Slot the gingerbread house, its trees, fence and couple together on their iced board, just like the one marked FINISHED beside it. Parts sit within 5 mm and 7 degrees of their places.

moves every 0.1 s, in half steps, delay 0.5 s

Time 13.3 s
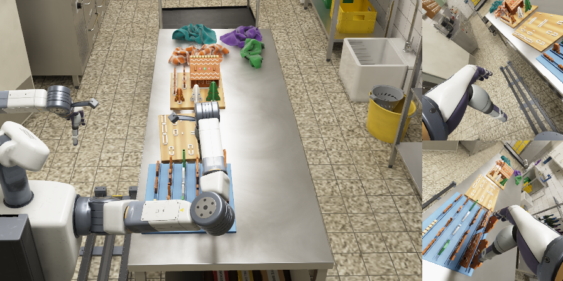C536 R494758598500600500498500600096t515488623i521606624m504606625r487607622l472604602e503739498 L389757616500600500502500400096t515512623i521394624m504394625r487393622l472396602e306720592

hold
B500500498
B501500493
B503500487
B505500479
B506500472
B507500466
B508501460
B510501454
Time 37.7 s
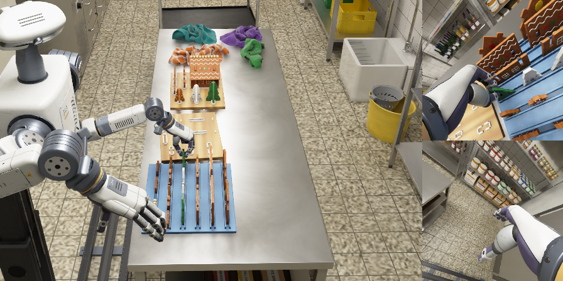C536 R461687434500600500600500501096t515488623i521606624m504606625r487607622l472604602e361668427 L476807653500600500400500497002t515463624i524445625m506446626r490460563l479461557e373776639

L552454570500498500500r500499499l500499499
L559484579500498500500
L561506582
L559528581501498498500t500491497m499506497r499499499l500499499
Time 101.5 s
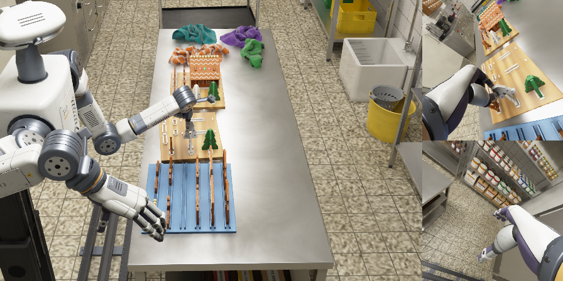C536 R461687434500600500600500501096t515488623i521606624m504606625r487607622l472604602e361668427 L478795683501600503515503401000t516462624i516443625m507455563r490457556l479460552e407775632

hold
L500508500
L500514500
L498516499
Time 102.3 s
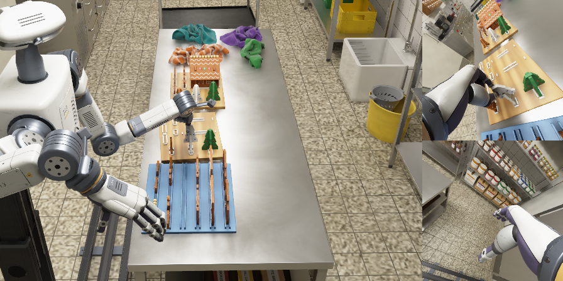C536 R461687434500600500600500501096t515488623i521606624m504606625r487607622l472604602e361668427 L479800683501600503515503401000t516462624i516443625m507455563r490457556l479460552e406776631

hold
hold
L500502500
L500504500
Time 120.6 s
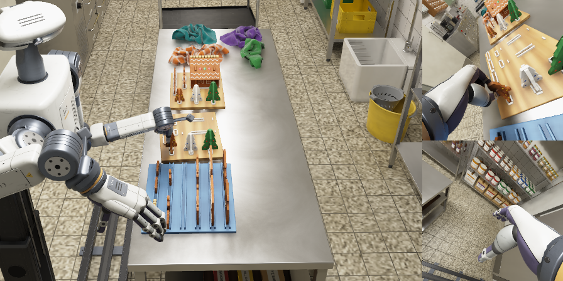C536 R461687434500600500600500501096t515488623i521606624m504606625r487607622l472604602e361668427 L459812681501600508516508402000t515461624i516443625m507455563r490457556l479461552e381777636

L500522500
L500524500
L500522500
L500518500
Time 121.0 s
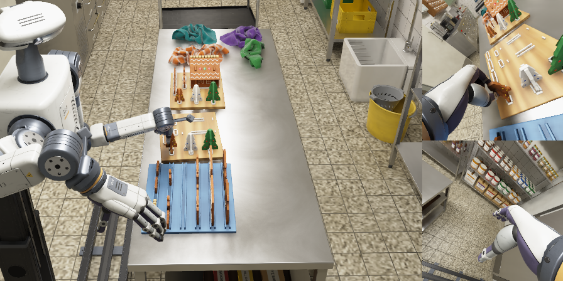C536 R461687434500600500600500501096t515488623i521606624m504606625r487607622l472604602e361668427 L459812681501600508516508402000t515461624i516443625m507455563r490457556l479461552e381778636

L500514500
hold
hold
hold
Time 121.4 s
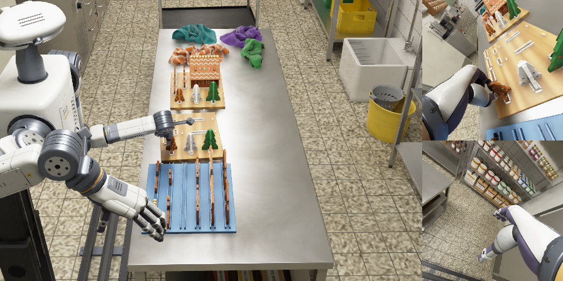C536 R461687434500600500600500501096t515488623i521606624m504606625r487607622l472604602e361668427 L459816681501600508516508402000t515461624i516443625m507455563r490457556l479461552e380778635

L500502500t501492497i501508497l500501501
Lt500497499i500503499l500500501
Lt500501500i500499500l500499500
Lt500503500i500497500l500499500
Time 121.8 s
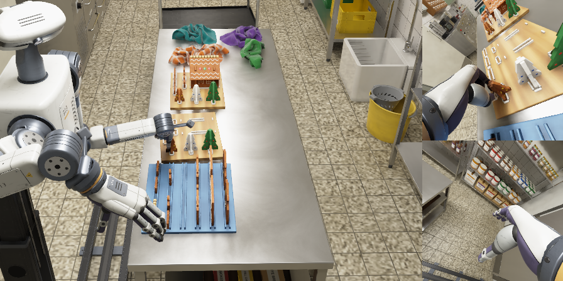C536 R461687434500600500600500501096t515488623i521606624m504606625r487607622l472604602e361668427 L459819681501600508516508402000t515461624i516443625m507455563r490457556l479461552e380778634

Lt500505500i500495500
Lt500509500i499493500m500502503r500502503l500500502
Lt500507500i499495500m500501504r500501503
Lm500501508r500501505l501501505
L500496500m500500505r500501503
L501476498r500503504l501500504
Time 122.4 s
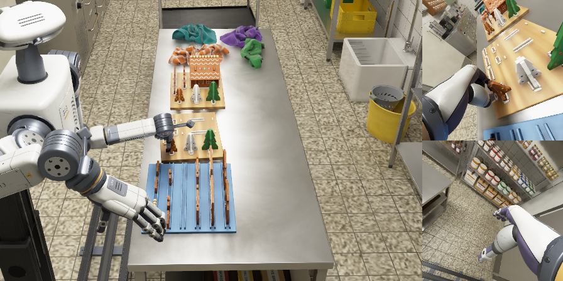C536 R461687434500600500600500501096t515488623i521606624m504606625r487607622l472604602e361668427 L459819681501600508516508402000t515463624i516441625m507455563r490457556l478460553e380778634

L500452496t500500501m500500502r500501505l500500502
L500428496r500501503e506498513
L498418493m500500502r500500502e511496517
L500422494m500500502r500500501e515496517
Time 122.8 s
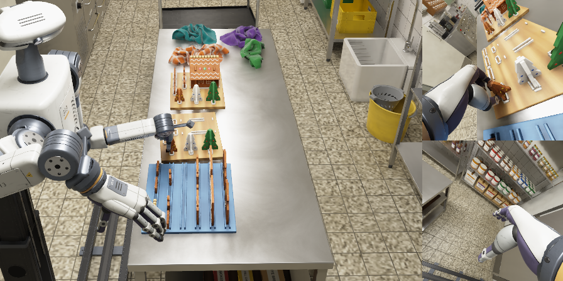C536 R461687434500600500600500501096t515488623i521606624m504606625r487607622l472604602e361668427 L459819681501600508516508402010t515471624i515435625m507457567r490458559l478461555e380778634

L500440494m499500502
L501466498m499500502
L500488500
hold
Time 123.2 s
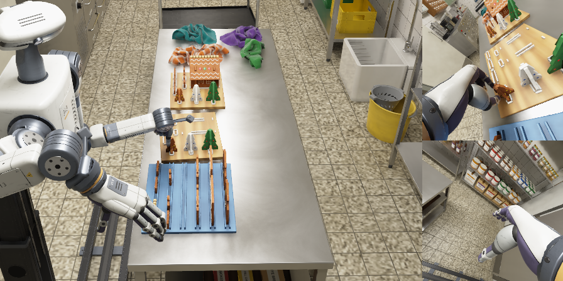C536 R461687434500600500600500501096t515488623i521606624m504606625r487607622l472604602e361668427 L459810680501600508516508402010t515471625i515435625m507457571r490460565l478461559e381778635

hold
Lt500506500i500494500
Lt500518500i500483500
Lt500529500i500472500
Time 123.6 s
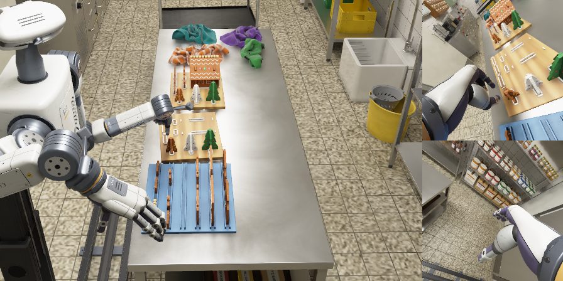C536 R461687434500600500600500501096t515488623i521606624m504606625r487607622l472604602e361668427 L459797679501600508516508402010t515471625i515435625m506457573r490460566l478461559e383777638

Lt501532499i500470499
Lt500523498i500479499
Lt500513498i500487498
Li500495499
Lt500503499
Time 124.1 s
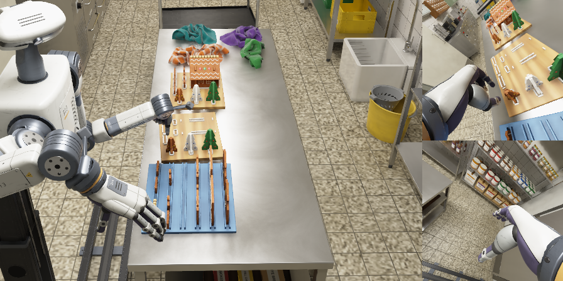C536 R461687434500600500600500501096t515488623i521606624m504606625r487607622l472604602e361668427 L459797679501600508516508402020t515478625i515428625m506457574r490460566l478461559e384777638

hold
L500498500t500491501i500505501
L499484497500506500500t500483502i500511502
L498468495500514500500t500484501i500513501
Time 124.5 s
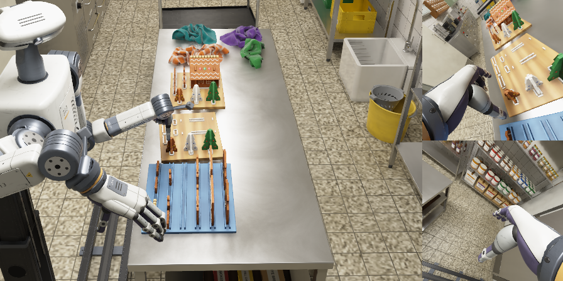C536 R461687434500600500600500501096t515488623i521606624m504606625r487607622l472604602e361668427 L459797679501600508516508402068t515510624i515396624m506457574r490460566l478461559e384777638

L497462492499524502500t500488500i500513500
L495464490499530502500t500489500i500511500
L495466485499534502500t500486500i500512500
L495470481497536501500t500487500i500512500
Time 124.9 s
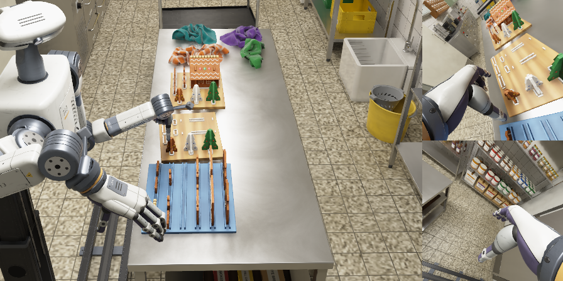C536 R461687434500600500600500501096t515488623i521606624m504606625r487607622l472604602e361668427 L459797679501600508516508402068t515510623i515396624m506457574r490460566l478461559e384777638

L493476474497538501500t500490500i500512500e465488525
L491482469499538502500t500492500i500512500
L490490466499538502500t500492500i500511500
L490498466497538501500t500497499i500505499
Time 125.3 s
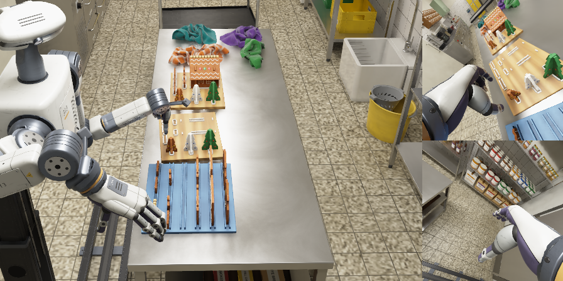C536 R461687434500600500600500501096t515488623i521606624m504606625r487607622l472604602e361668427 L458790678501600508500508400041t515491625i515413625m506457574r490460566l478461559e381776641

L490508466497538501500t500497500i500504500
L489516468499538502500t500498499i500504499
L488522470499538502500t501493499i501508499m500500498r500500498l501499499
L489524472497536501500t500499500i500501500m500499500r500500501l501500500
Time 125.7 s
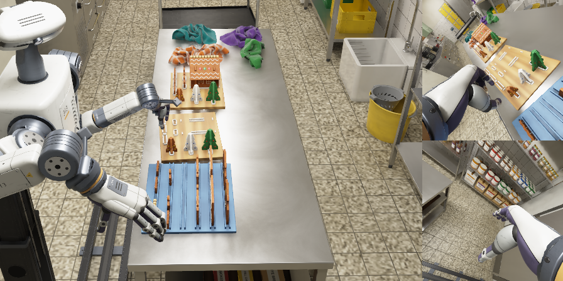C536 R461687434500600500600500501096t515488623i521606624m504606625r487607622l472604602e361668427 L457785672502600507474507404020t515478625i515428626m506457574r490460566l478461559e373774646

L491526473497538501500t500496499i500503499m500499499r500500499l500500499e453470522
L492528476497538501500t499502501i499497501m500500502r500500501l500500501e455468528
L493530480497538501500m500500501e459466529
L495532481497538501500i499497501e463466529
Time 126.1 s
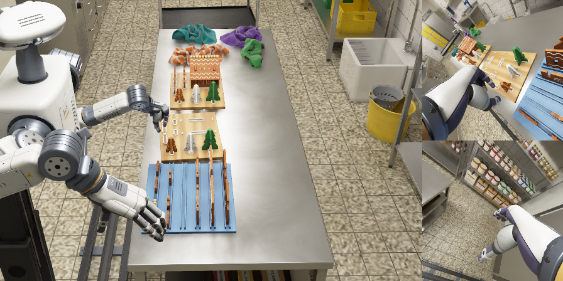C536 R461687434500600500600500501096t515488623i521606624m504606625r487607622l472604602e361668427 L454786665502600505448506415012t515473624i515435625m506457574r490460566l478461559e363771648

L494532483499536502500t500501500e469464531
L494534483499536502500e476464534
L495536485497538501500
L496536488497538501500
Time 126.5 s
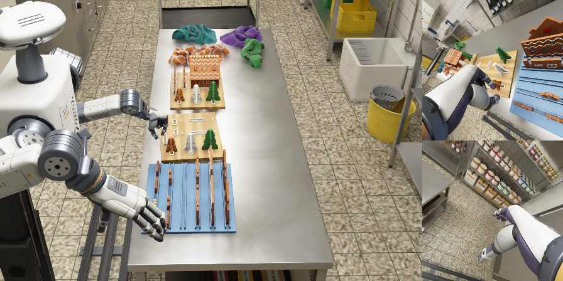C536 R461687434500600500600500501096t515488623i521606624m504606625r487607622l472604602e361668427 L453791659502600504427504432006t515469624i516438625m506456573r490460565l479461559e353765652

L497536492499538502500
L498536493499536502500
L498534493498532499500
L498534495497528501500
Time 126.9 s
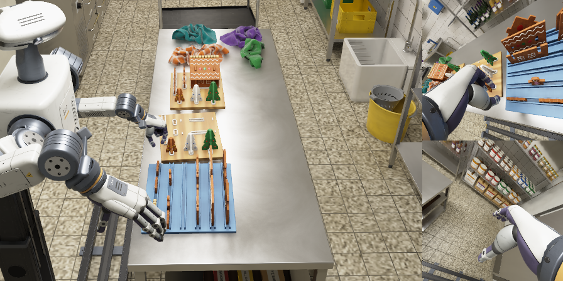C536 R461687434500600500600500501096t515488623i521606624m504606625r487607622l472604602e361668427 L451798655501600502411502454010t515471624i515435626m506457574r490460566l479461560e347758658

L499534497497522501500
L500532500500516500500
L501520498
L501506498
